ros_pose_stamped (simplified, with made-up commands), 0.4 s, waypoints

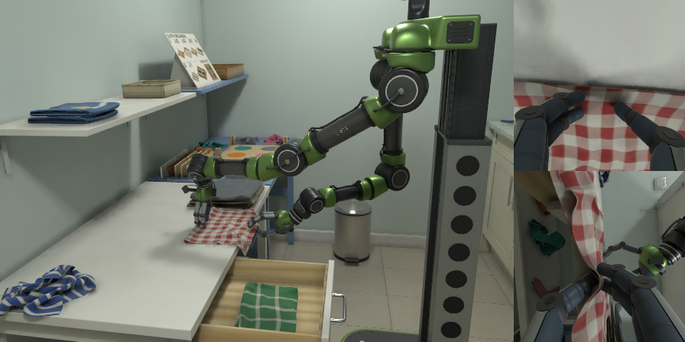R 560 14 809, 95 30 -7, 6 2 100, 0, tips 0 -8 147, 12 5 148, -12 6 148. L 743 20 824, 10 0 -99, -1 -100 0, 36, tips 0 27 146, 12 -26 147, -12 -26 147. Base. Camera 210 1484 1451, 21 -94 -28, -98 -21 -3
right_pose: {position: {x: 0.5597, y: 0.0139, z: 0.8091}, orientation: {x: 0.433, y: 0.588, z: 0.550, w: 0.405}}
right_gripper: {position: 0.0000}
right_thumb: {thumb_x: 0.0000, thumb_y: -0.0077, thumb_z: 0.1468}
right_index: {index_x: 0.0115, index_y: 0.0055, index_z: 0.1484}
right_middle: {middle_x: -0.0115, middle_y: 0.0058, middle_z: 0.1478}
left_pose: {position: {x: 0.7425, y: 0.0202, z: 0.8237}, orientation: {x: -0.999, y: 0.006, z: -0.051, w: 0.001}}
left_gripper: {position: 0.0364}
left_thumb: {thumb_x: 0.0000, thumb_y: 0.0273, thumb_z: 0.1456}
left_index: {index_x: 0.0115, index_y: -0.0261, index_z: 0.1467}
left_middle: {middle_x: -0.0115, middle_y: -0.0262, middle_z: 0.1468}
base: {forward: 0.0000, left: 0.0000, turn_left: 0.000}

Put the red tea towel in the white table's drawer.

right_thumb: {thumb_x: 0.0000, thumb_y: 0.0215, thumb_z: 0.1286}
right_index: {index_x: 0.0115, index_y: -0.0188, index_z: 0.1342}
right_middle: {middle_x: -0.0115, middle_y: -0.0175, middle_z: 0.1347}
left_pose: {position: {x: 0.7431, y: 0.0197, z: 0.8205}, orientation: {x: -0.998, y: 0.002, z: -0.056, w: -0.003}}
left_gripper: {position: 0.0365}
left_thumb: {thumb_x: 0.0000, thumb_y: 0.0274, thumb_z: 0.1456}
left_index: {index_x: 0.0115, index_y: -0.0262, index_z: 0.1467}
left_middle: {middle_x: -0.0115, middle_y: -0.0263, middle_z: 0.1468}
